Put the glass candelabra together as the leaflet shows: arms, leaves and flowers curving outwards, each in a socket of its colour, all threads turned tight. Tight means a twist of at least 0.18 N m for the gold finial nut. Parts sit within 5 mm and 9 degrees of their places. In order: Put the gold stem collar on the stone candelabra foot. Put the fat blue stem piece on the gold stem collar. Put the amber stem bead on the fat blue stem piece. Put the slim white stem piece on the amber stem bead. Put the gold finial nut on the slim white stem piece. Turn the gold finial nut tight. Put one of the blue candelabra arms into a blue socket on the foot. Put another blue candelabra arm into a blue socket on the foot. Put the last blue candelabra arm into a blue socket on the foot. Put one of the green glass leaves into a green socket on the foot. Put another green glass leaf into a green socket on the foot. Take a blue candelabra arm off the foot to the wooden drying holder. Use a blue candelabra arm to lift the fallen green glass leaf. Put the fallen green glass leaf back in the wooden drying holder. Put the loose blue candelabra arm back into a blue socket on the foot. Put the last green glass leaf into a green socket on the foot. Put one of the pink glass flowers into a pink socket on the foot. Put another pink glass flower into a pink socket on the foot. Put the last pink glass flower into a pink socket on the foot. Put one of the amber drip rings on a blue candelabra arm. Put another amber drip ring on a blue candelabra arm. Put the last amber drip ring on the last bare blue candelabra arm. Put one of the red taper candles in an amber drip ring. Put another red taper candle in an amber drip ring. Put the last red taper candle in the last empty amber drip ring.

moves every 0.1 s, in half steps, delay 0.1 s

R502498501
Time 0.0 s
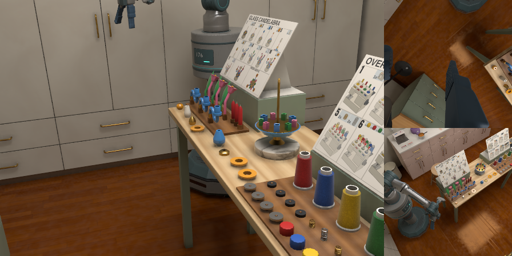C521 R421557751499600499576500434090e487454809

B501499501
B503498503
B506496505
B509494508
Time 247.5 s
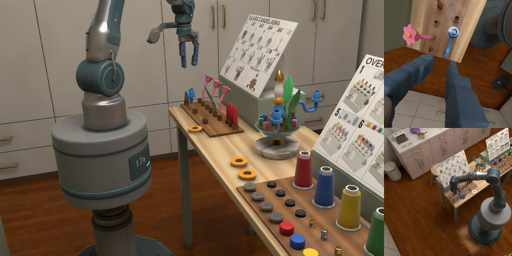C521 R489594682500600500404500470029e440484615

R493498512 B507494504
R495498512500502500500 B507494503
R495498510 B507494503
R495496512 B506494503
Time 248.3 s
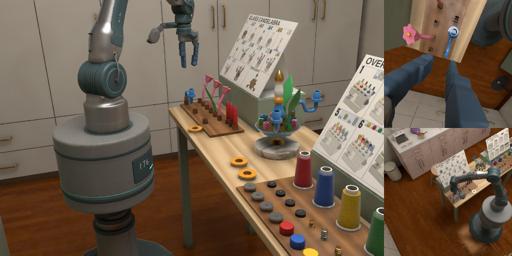C521 R489594682500600500404500471029e443485612

R495498510 B505496503
R495498510 B505496503
R494498508500502500500 B505496502
R496498507 B505495502
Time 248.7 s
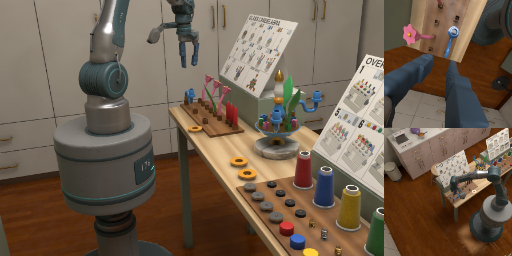C521 R489594683500600500405500470029e445486611

R497496505 B504496502
R495496506 B504496502
R495498506 B504497502
R495498506 B504497502
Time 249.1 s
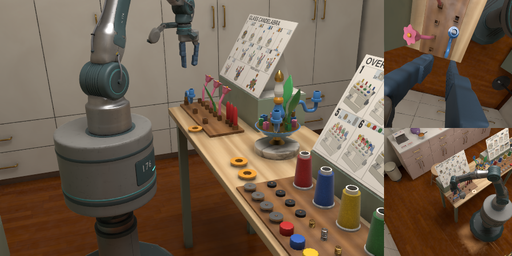C521 R489594682499600500405499470029e446486610

R497498505499502498500 B503497502
R495498506 B503497501
R495498504 B503497501
R497496503 B503498501
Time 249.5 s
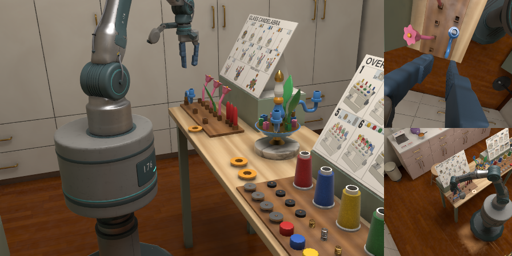C521 R489594682500600500404500471029e446487609

R499498502 B502498502
R497498503 B502498501
R497498503
B502499501
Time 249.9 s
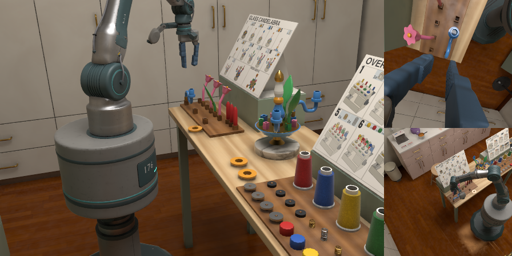C521 R489594682500600500404500470029e447487609

R498498501
B501499501
hold
R496496501
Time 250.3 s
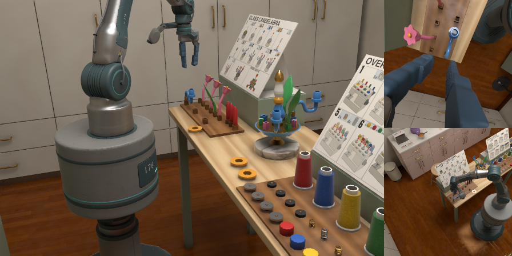C521 R490594682500600500405500470029e447487609

hold
hold
hold
R497512497
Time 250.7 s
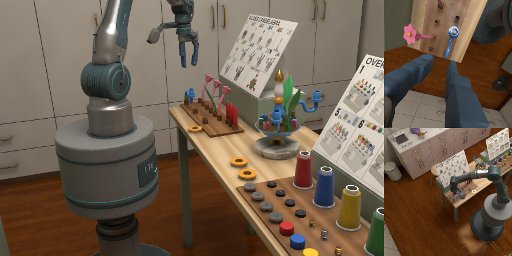C521 R489594683500600500405500470029e447487609

R495528497
R495542497
R495544497
R493546496
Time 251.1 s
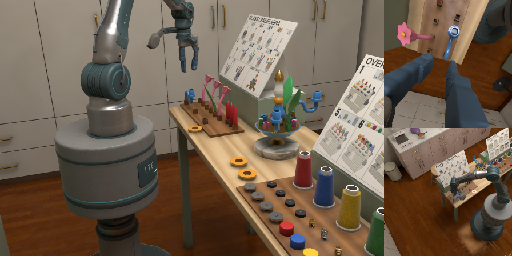C521 R489602682500600500405500470029e448489612

R493546496
R493546496
R494546495502500499494
R494554495
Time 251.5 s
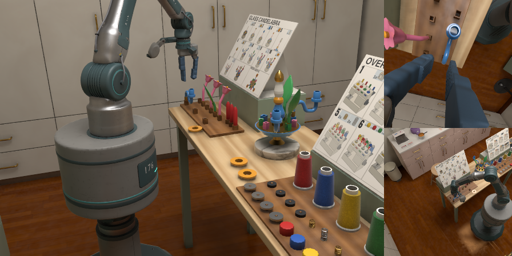C521 R488612682500600500405500470029e450491615

R497558497
R498556499
R499548498
R500536500500500500500
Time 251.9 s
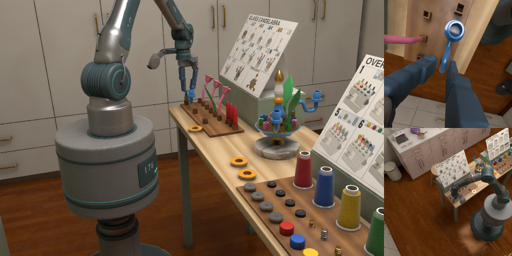C521 R488623682500600500405500470023e453495620

R500526500
R500512500
R499502498500500500484
hold
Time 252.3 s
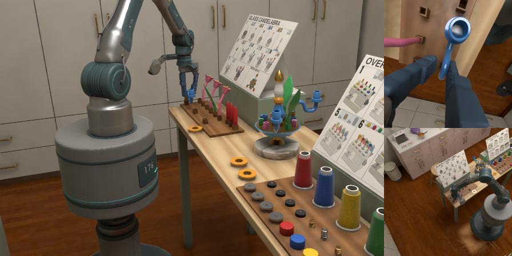C521 R488627682500600500405500470023e454496622

hold
hold
hold
hold
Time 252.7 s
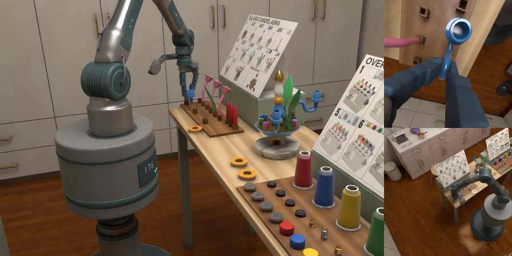C521 R488627682500600500405500470012e454496622

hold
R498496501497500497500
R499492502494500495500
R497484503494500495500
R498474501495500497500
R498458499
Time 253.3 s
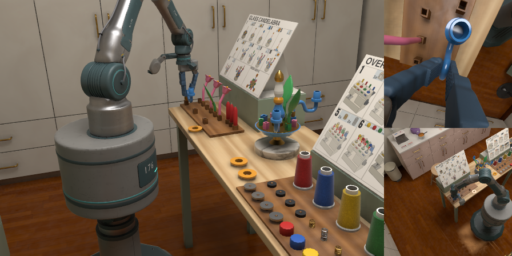C521 R488626682502600496404501470012e454497623

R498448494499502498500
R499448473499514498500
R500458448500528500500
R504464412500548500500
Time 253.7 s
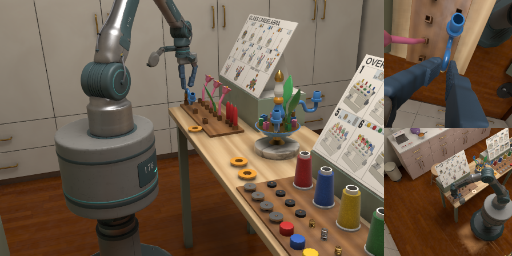C521 R488616679503600495403502476011e450491616

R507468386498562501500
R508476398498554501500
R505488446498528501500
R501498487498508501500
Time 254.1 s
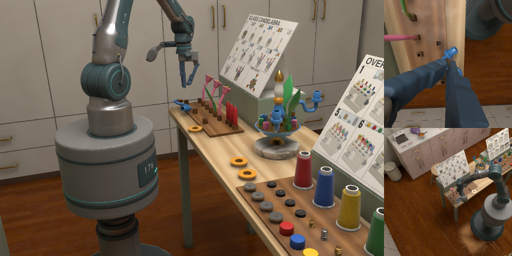C521 R490611660500600495401501512003e448485603

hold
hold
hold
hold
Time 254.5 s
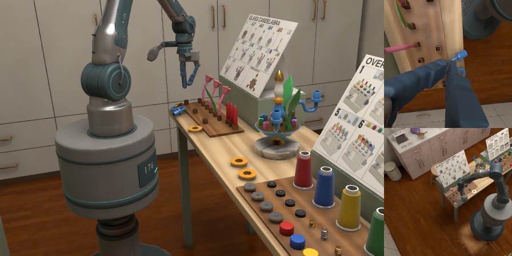C521 R490611660500600494401501513003e448485604

hold
R490506501502512499540
R482516503503526497540
R473526506505544496540
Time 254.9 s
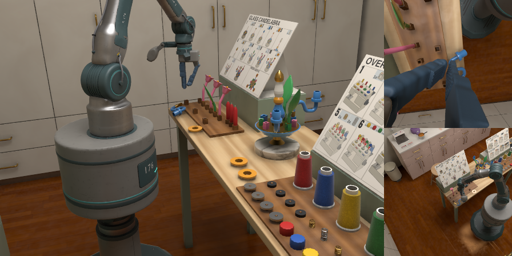C521 R488613660500600495402501521022e448486604

R467532507507554496528
R464536506507560494500
R464538506507560494500
R465536508505560494500
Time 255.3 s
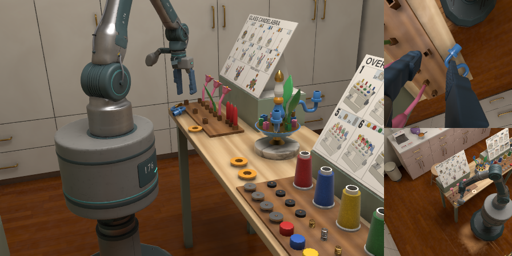C521 R482621662502600499419503558050e447486607

R467534507504556493500
R474526505503544495500
R480518502503530495500
R490508501501516498500
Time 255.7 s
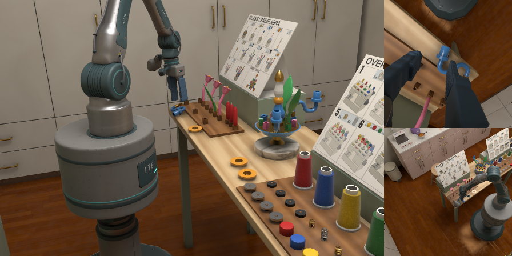C521 R477627663506600499441504581050e446488611

R496502499502506499500
hold
R499496498
hold
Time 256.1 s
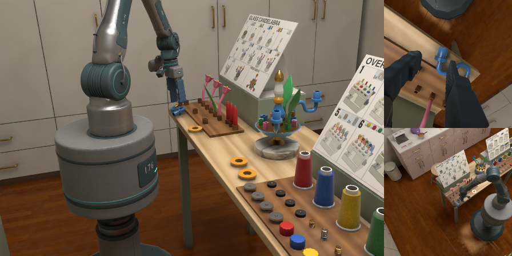C521 R477627663506600500444503583050e446488611

hold
R497514497499500498500
R497530497498500499494
R497542497498500499500
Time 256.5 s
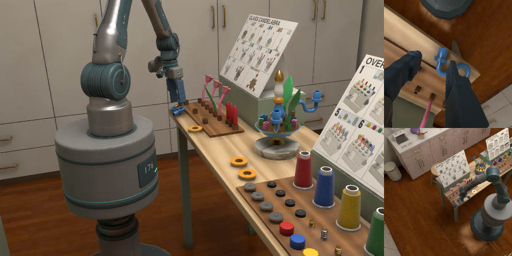C521 R476630663506600499444504582050e447489613

R500542500
R499540496
R499534498
R499526498
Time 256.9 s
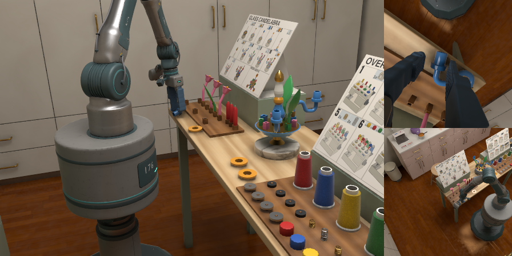C521 R476638663507600499444505582044e449492618

R499518496
R499508496
hold
hold
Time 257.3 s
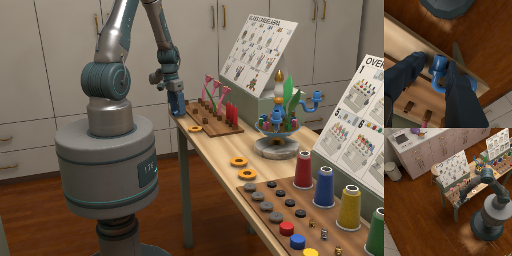C521 R476641663507600499444505583044e451494621

R498498501500500500479
hold
hold
hold
hold
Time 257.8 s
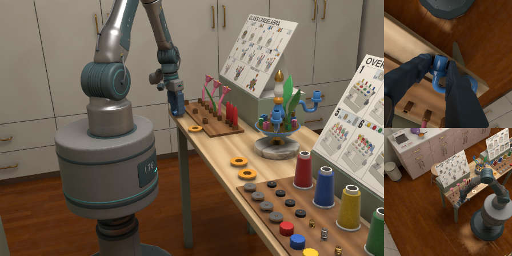C521 R476641663507600499444505583032e451495621

hold
R499492498
R499484498
R499470498
R498456499
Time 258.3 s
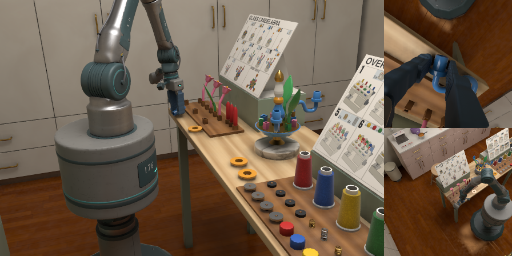C521 R477640663507600499444505582032e450493619

R503448497
R515446496
R531454491
R544468487
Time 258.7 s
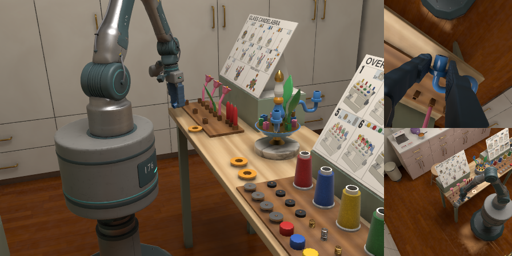C521 R479630662507600499444505582032e448489612

R548480486
R540486488
R525488493
R509494495
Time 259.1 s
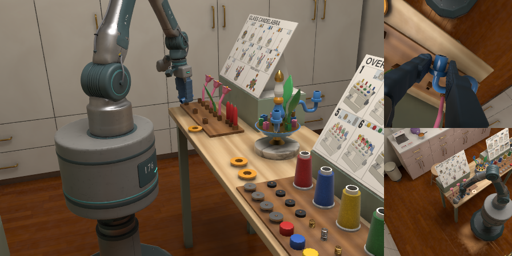C521 R488626660506600499444504583032e451488610

hold
hold
hold
R501482496499510504500
